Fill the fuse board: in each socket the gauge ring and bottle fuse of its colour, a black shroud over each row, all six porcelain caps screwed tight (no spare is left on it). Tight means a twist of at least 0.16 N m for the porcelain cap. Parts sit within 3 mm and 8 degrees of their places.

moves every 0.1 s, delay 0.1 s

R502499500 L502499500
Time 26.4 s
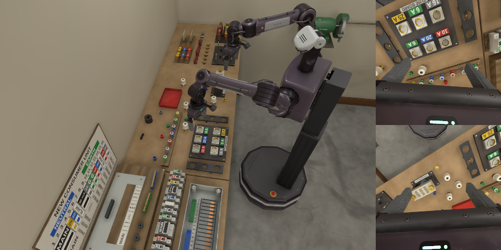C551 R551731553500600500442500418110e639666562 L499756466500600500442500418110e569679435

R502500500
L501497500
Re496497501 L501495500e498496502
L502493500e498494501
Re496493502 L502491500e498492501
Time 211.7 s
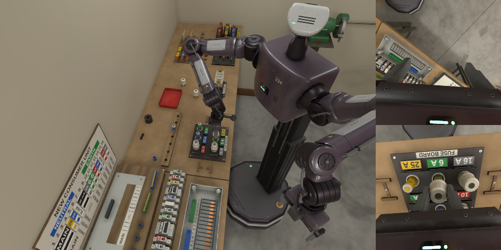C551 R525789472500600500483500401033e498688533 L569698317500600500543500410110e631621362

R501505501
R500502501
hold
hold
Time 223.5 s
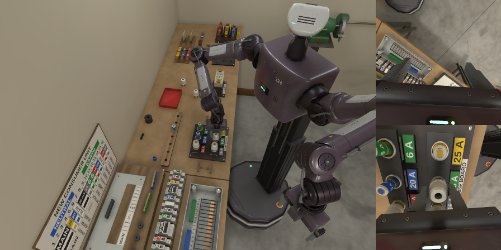C551 R525796472500600500600500505041e505704539 L569698317500600500543500410110e631621362

R500500501500445500500e494491497
R501499501499445500500
R501499501500445500500
R501500502500445500500
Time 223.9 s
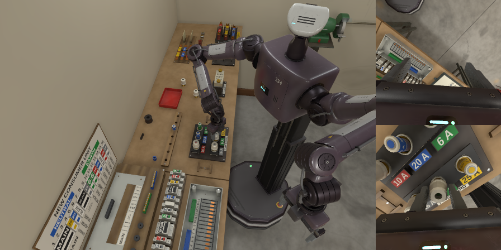C551 R525796472500600500563500578041e503701538 L569699317500600500543500410110e631621362

R500500501500445500500e495491496
R501500502500445500500
R500499501499445501500
R500499501500445500500
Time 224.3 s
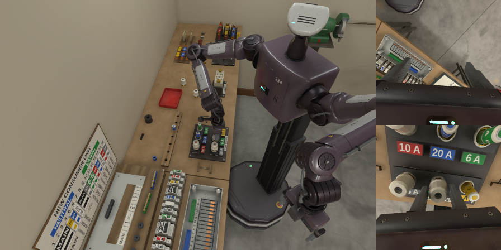C551 R525796472500600500485500599041e501698536 L569698317500600500543500410110e631621362

R500500501500445500500e495491493
R501500501500445500500
R501499501500445500500
R501499501500446500500
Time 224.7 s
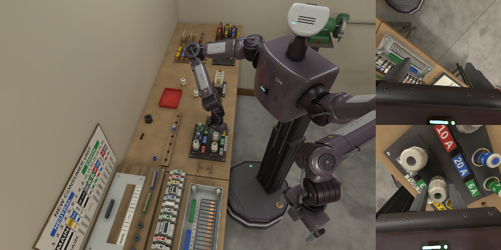C551 R525796472500600500411500546041e499693533 L569698317500600500543500410110e631621362

R501499502499448500500e497490494
R501500502500454500500
R500500501500472500500
R501500501500490500500
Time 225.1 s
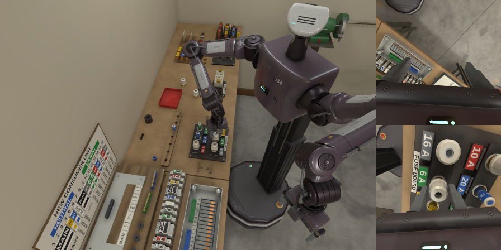C551 R525796472500600500402500481041e498690531 L569699317500600500543500410110e631621362

hold
R501499501500500500460
hold
hold
hold
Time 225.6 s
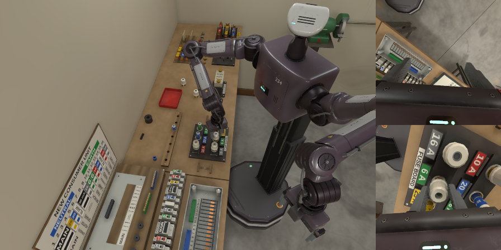C551 R525796472500600500404500472041e498690531 L569698317500600500543500410110e631621362

hold
hold
hold
hold
R501500502499521500500
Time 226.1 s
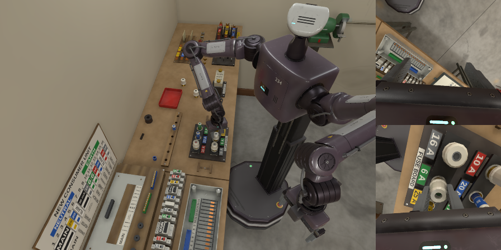C551 R525796472500600500404500472033e498690531 L569698317500600500543500410110e631621362

R501500502499542500500
R501500502499550500500
R501500502499553500500e504507504
R501500502499555500500
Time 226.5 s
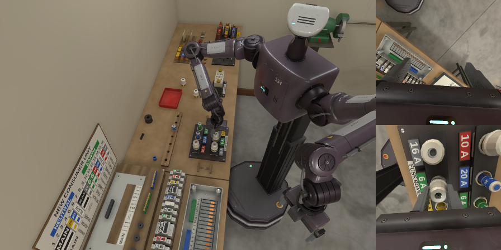C551 R525796472500600500409500541033e499693533 L569698317500600500543500410110e631621362

R501500502499555500500
R501500502499555500500
R501500502500555500500
R501500502500555500500e503507503
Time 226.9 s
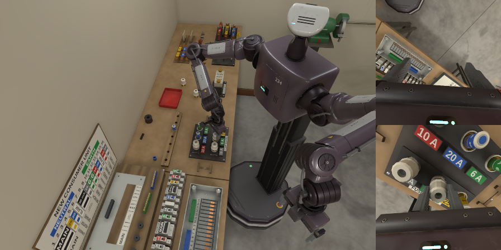C551 R525796472500600500460500592033e501697535 L569699317500600500543500410110e631621362

R501500502499555500500
R501500502500555500500
R501500502500555500500
R501500502500555500500e503506502
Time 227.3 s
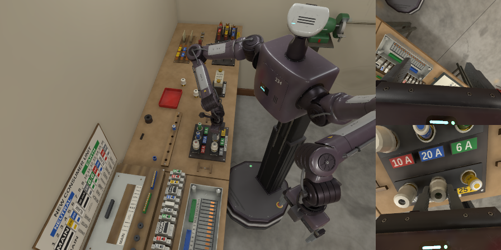C551 R525796472500600500541500591033e503700537 L569699317500600500543500410110e631621362

R501500502500555500500
R501500502500555500500
R501500502500555500500
R501500502500555500500e503505501
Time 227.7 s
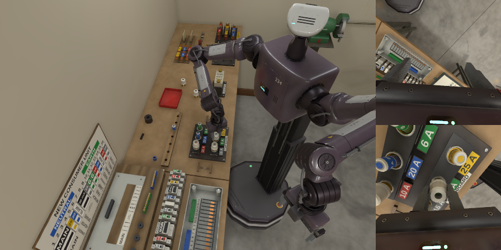C551 R525796472500600500598500520033e505704540 L569699317500600500543500410110e631621362

R501500502500555500500
R501500502500555500500
R501500502500555500500
R501500502500552500500e502505500
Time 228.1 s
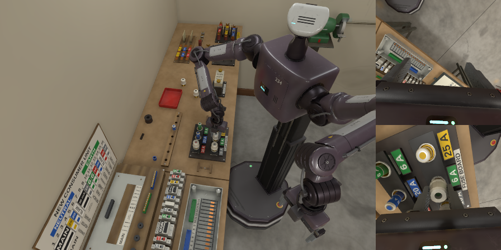C551 R525796472500600500586500450033e506706541 L569699317500600500543500410110e631621362

R501500502500546500510
R501500502500528500508
hold
R501500502500501500500
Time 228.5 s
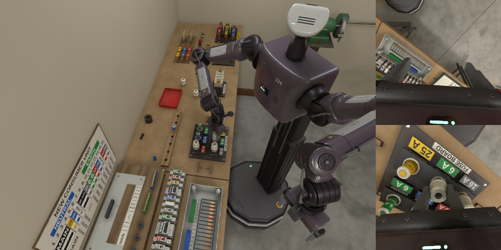C551 R525796472500600500547500412033e507708541 L569699317500600500543500410110e631621363

hold
R500499501
R500499500500496500500
R500499500500480500500
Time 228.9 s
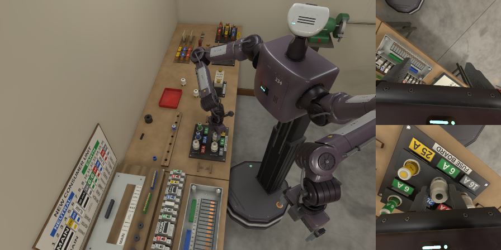C551 R525796472500600500549500413041e507708541 L569698317500600500543500410110e631621363

R500500501500461500500
R501500501500450500500
R501500501500447500500e495492496
R501499501500445500500
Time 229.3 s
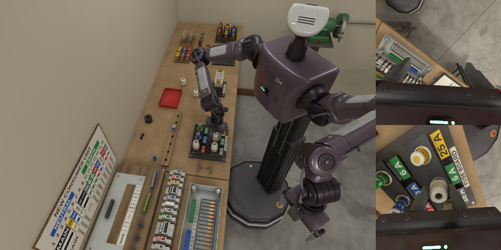C551 R525796472500600500593500464041e506706540 L569698317500600500543500409110e631621362

R500499501500445500500
R500500501500445500500
R501500501500445500500e494492497
R501499501499445500500
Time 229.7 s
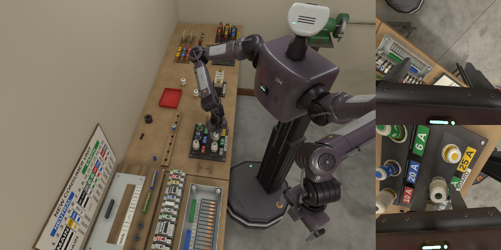C551 R525796472500600500593500536041e505704539 L569699317500600500543500410110e631621362

R501499501499445500500
R501500502500445501500
R500500501500445501500e494491494
R500499501500445500500
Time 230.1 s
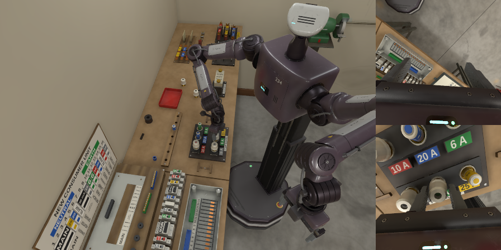C551 R525796472500600500536500593041e503701538 L569698317500600500543500410110e631621362

R500499501500446500500
R501500502500445500500
R501500501500445500500
R501499501500445500500e495490493
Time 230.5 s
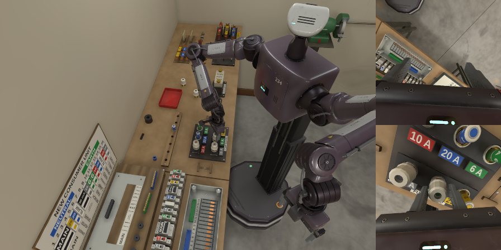C551 R525796472500600500455500589041e501697536 L569698317500600500543500410110e631621362

R500499501500445500500
R501500501500445500500
R501500501500446500500
R500499501499448500500e496489494
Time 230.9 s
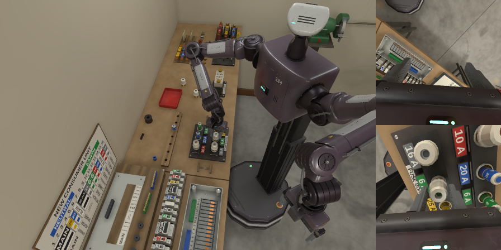C551 R525796472500600500403500526041e499694533 L569698317500600500543500410110e631621362

R501500502499454500500
R501500502500472500500
R501499501500490500500
hold
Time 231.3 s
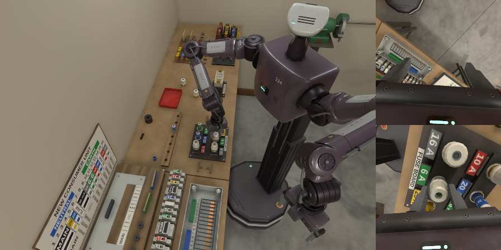C551 R525796472500600500404500472041e498690531 L569698317500600500543500410110e631621362

R500500501500501500460
hold
R501500502500500500500
hold
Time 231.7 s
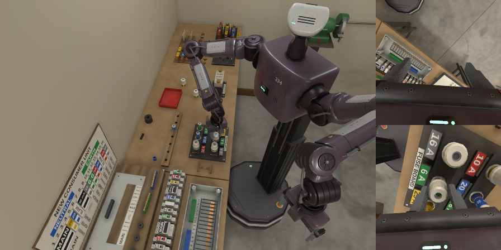C551 R525796472500600500404500472040e498690531 L569698317500600500543500410110e631621362

hold
hold
R501499501500503500500
R501499501500520500500
